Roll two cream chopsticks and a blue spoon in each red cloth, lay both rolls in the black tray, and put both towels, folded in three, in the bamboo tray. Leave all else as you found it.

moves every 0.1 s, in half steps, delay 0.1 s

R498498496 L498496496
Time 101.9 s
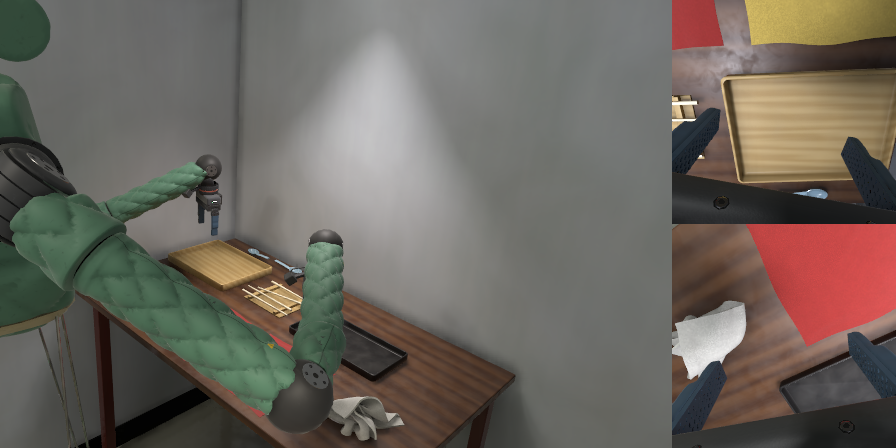C520 R508689569500600500445500583110e499647444 L406688714500600500445500583110e302679658

B502499502
B506497506
B511493512
L504498498 B517490517
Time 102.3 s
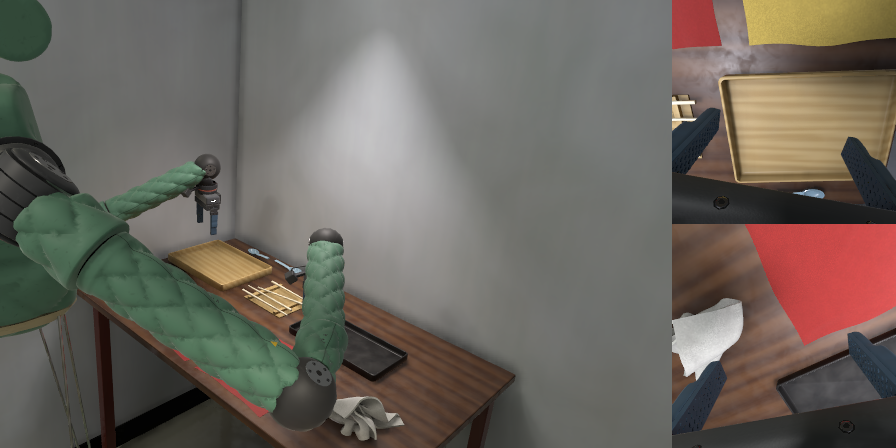C520 R508688572500600500444500583110e501647445 L405688715500600500444500583110e302679658

B523488522
R504500498 B527486526
B530484530
B532483532
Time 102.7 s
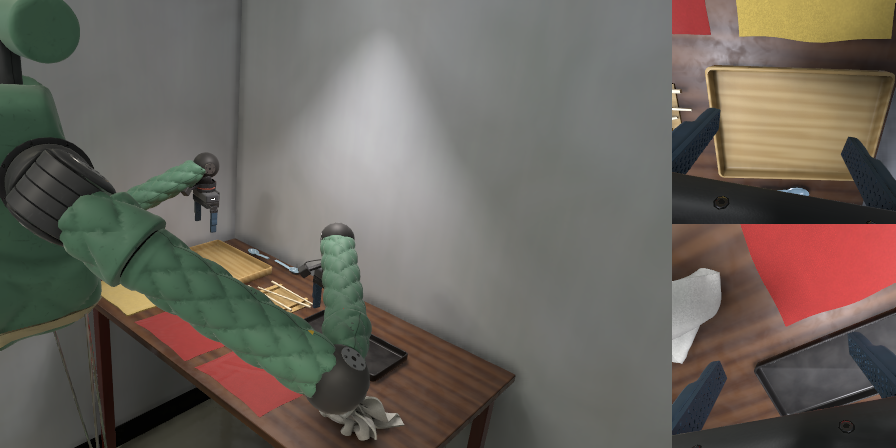C520 R516689586500600500438500578110e515647458 L402688721500600500438500578110e304679657

B532483532
B532483532
B530483530
B527485527
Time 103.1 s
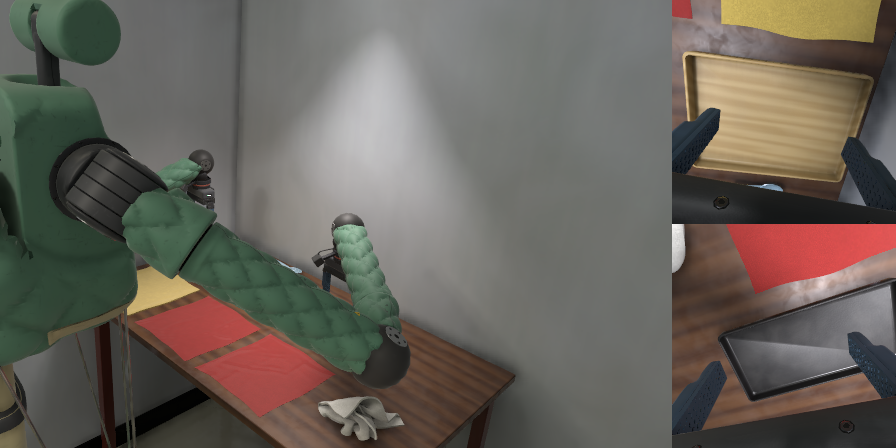C520 R523689605500600500430500572110e534647477 L396688728500600500430500572110e304679655

B523488523
B519490519
B513493513
B507496507
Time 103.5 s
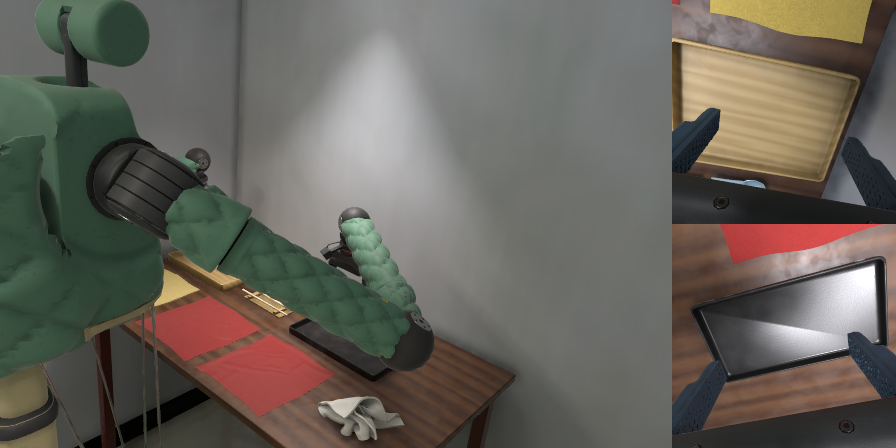C520 R527689618500600500426500567110e548647493 L393688733500600500426500567110e305679653

hold
hold
hold
hold
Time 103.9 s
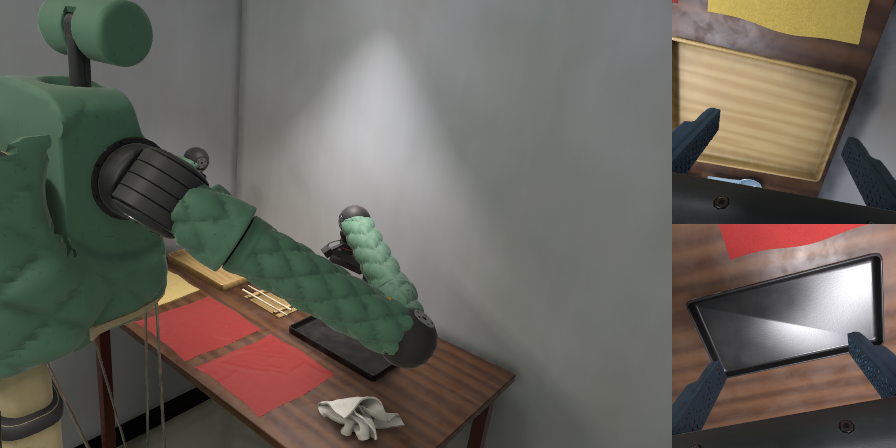C520 R526688619500600500425500567110e550647495 L392687733500600500425500567110e305679653

hold
hold
hold
hold
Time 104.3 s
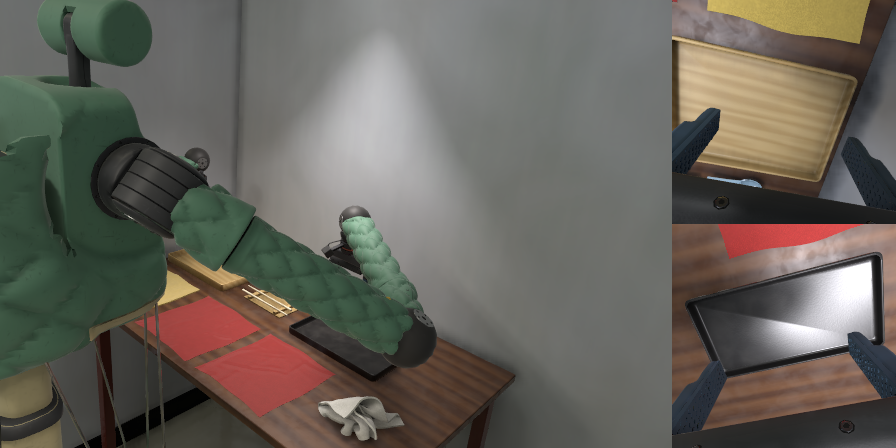C520 R527689619500600500425500567110e550647496 L392688734500600500425500567110e306679653

hold
R489502505500492500500 L510500497502506499497e507490514
R479506517500486500495 L522504500503514501492e501480524
R470510526500478500500 L532508502504522500500e496468533
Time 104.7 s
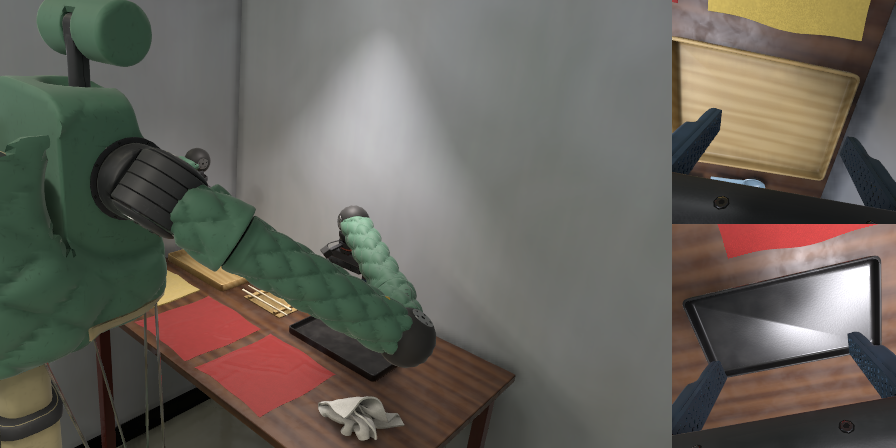C520 R525689620500600500423500564110e550647496 L394688733500600501428500569102e305678654

R464514531500472500497 L539510503504528500495e496462538
R459514534500470500500 L541512502504530500500e497458539
R457514535500470500497 L543512501506530499495e503460538
R460512533502472499500 L540510500506528499500e516476528
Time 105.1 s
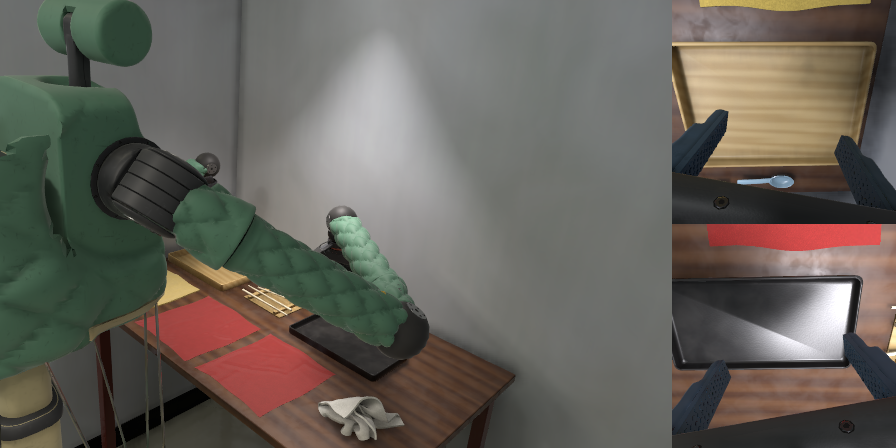C520 R517693628500600499411500546099e548648505 L402692735500600504444497583092e302670661

R459514534503470501500 L543510501506528499495
R460514533501470502497 L545512500506530499500
R459514534500470500495 L543512501506530499495
R460514533500470500500 L541512502506528499500
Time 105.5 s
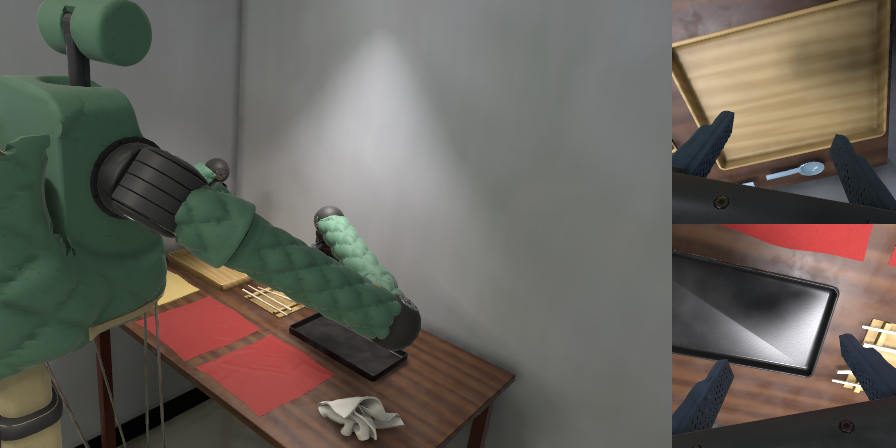C520 R508697636500600500403500525094e545650514 L412695735501600508464493593082e305666665

R459512534500470500497 L541510502506530499495
R459512534502472499500 L543510501506530499500
R459512534503472501497 L543510501506528499494
R459514534501470502500 L543512501506528499500
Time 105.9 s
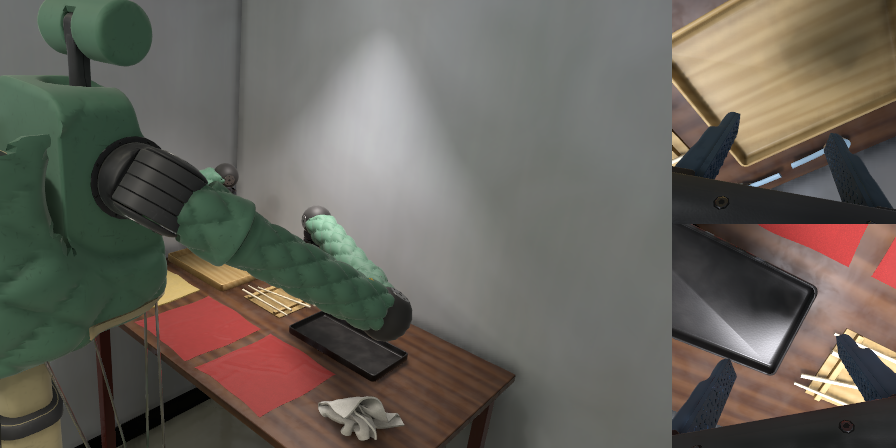C520 R499700645500600500400500503088e542650524 L421699736504599512485489598071e310666667

R462514532500470500497 L541510502504530500495
R459514534502470499500 L544510503504530500500
R460514536502470499497 L543512501507528501495
R460512536500470500500e478494555 L541510502507528501500
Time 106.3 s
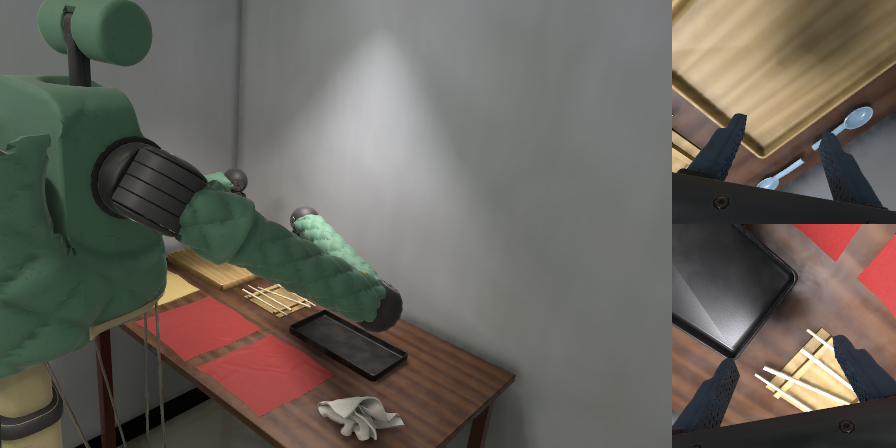C520 R491704653500600500402500480082e537651534 L431702737506599514507485599061e315665670

R459512534500470500497 L543512501506530499495
R460512533500470500500 L543510501506530499500
R459514534501470502497 L543510501506530499495
R459512534503472501500 L541512502506530499500
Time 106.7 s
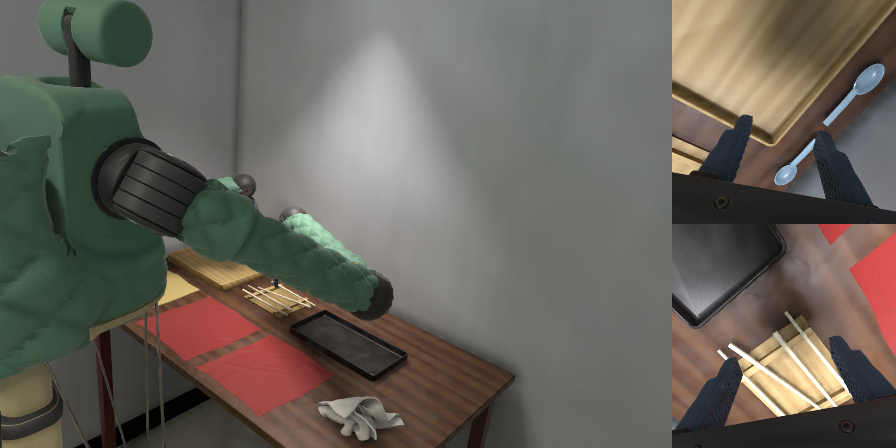C520 R482708661500600499409500458076e533650544 L440705738510598517529481594051e321665671

R460514533502470499497 L544512503506528499495
R459512534500470500500 L543512501504528500500
R459512534500470500500 L543510501506530499496
R461512530502474499500 L539510503506526499500
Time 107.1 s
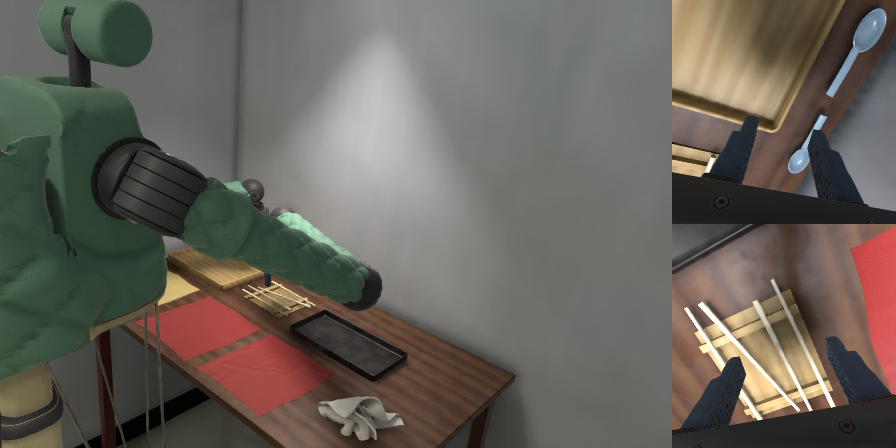C520 R473711669500600499421499438073e527650554 L450709739514597518550477584042e327664673

R469510527502478499497 L531508500504522500500
R477506520500480500500 L526504498504520500500
R482502513501486502500 L520500499504514500500
R491500504 L511500499502506499500
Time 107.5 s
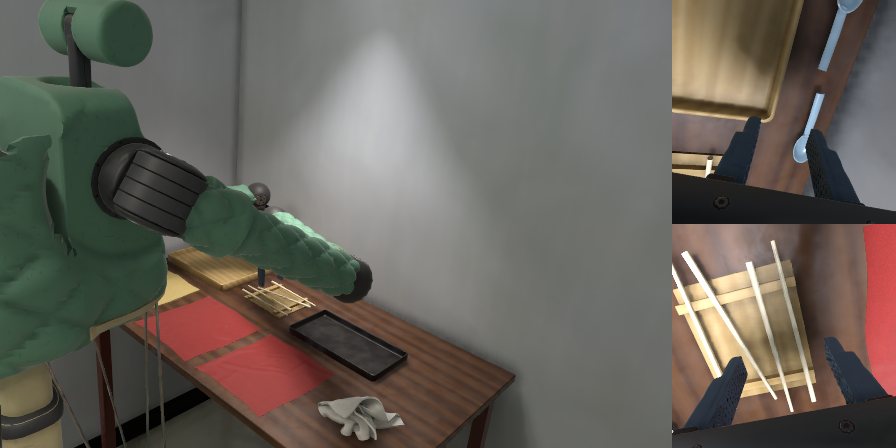C520 R467714675500600499433500426070e522649561 L456711740517597519563474574042e332663674

R496498500 L503498496500502500497
L500496496500500500497
hold
hold
hold
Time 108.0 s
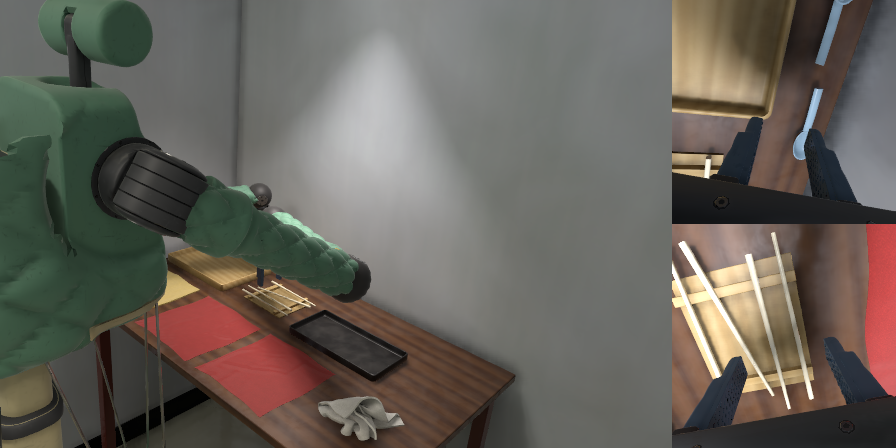C520 R466714676500600500434500425070e521649562 L457712740517597519564474572039e333663674

hold
R500496496
R499494494 L500494496
R500494496 L499492494
R501496497500498500500
R501496497 L499496498
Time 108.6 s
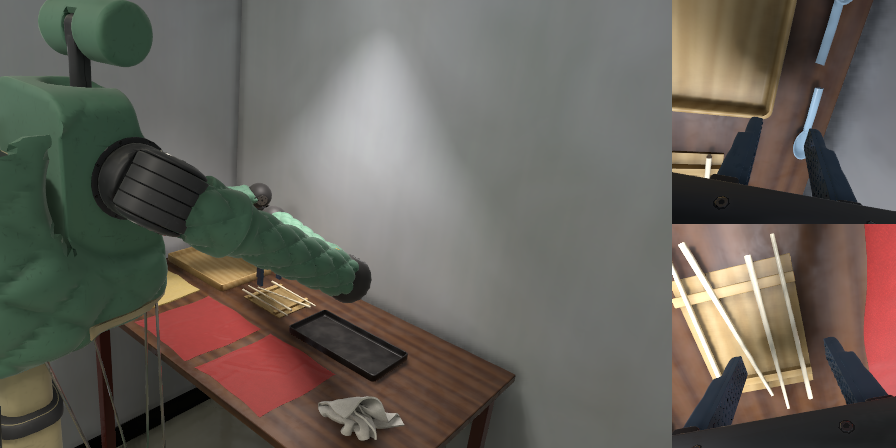C520 R466714676500600500434500425070e521649562 L457711740517597519564474573039e333663674

hold
R499498498500500500497
R499502498 L509504500500498500500
R497510499 L518512505501498497496
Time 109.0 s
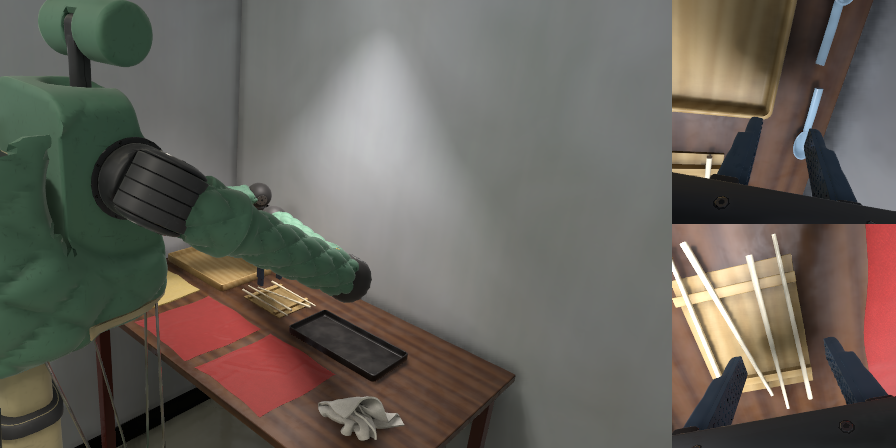C520 R466714676500600500434500425070e521649562 L457711740517597519564474573039e333663674

R496518500502502499497e485502514 L527520509501496497500
R495522503502502499493 L530526512503494496493
R496524504 L538530513503494496500
R495528503500500500497 L536530514503494496497
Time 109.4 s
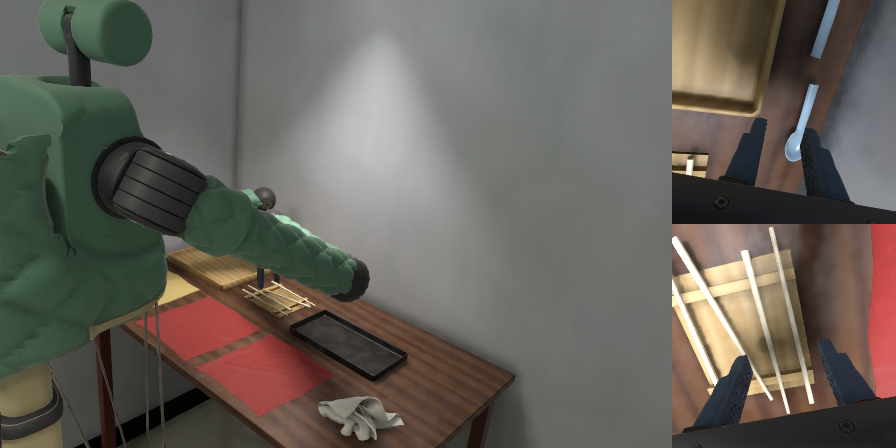C520 R465718677500600500434500425060e520650563 L462716742519596520561473574032e339665673

R496524502 L533524513503494496500
R496520500 L528524511503496496500
R494514501 L523518506503496496500
R496510500 L516512505
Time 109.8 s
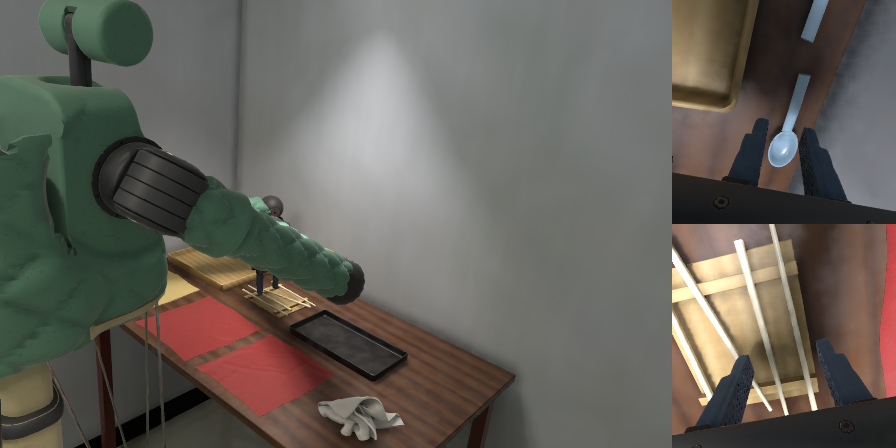C520 R464724678500600500434500425057e517652564 L470723745520595522557470576029e347666671

L507502501
hold
L501496497
hold
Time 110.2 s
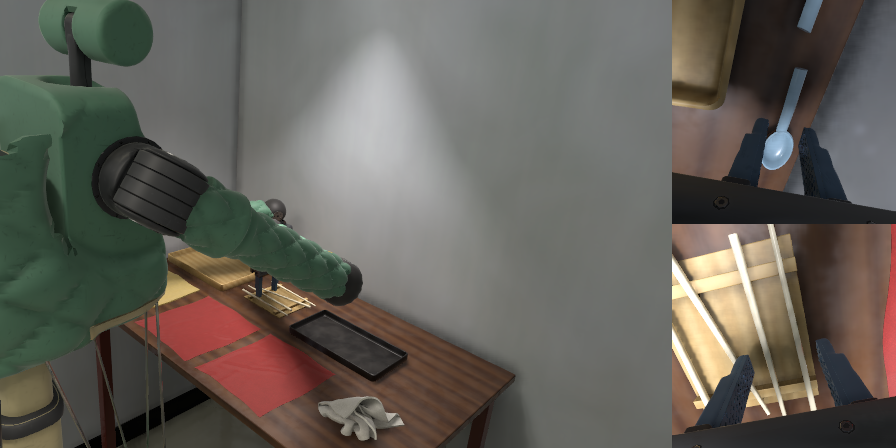C520 R463726678500600500434500425057e516653564 L472725746521595523556469577029e350667671

R501498497
R499502498 L500500500
R499506498 L503506501
R500510500 L504512500
R502516499 L505516502500498500500
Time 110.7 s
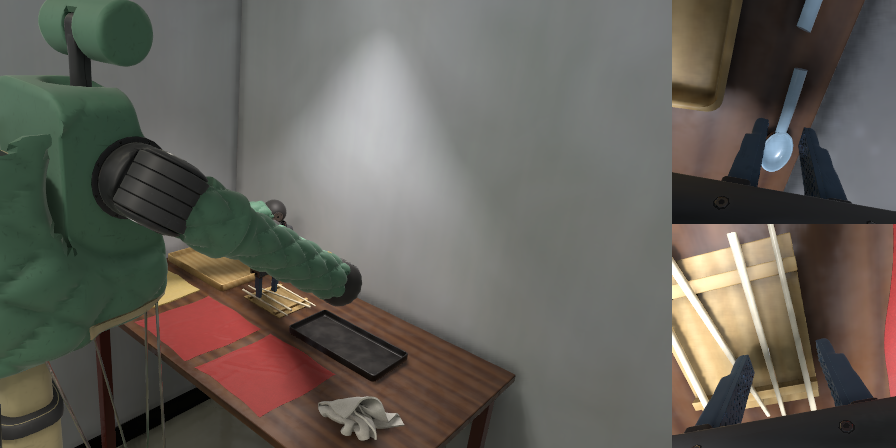C520 R463727678500600500434500425057e516653564 L473727747521595523556469577029e351667671

R501516497 L504518504
R501516497 L504518504
R500516500 L505516502
R499514498 L504514500
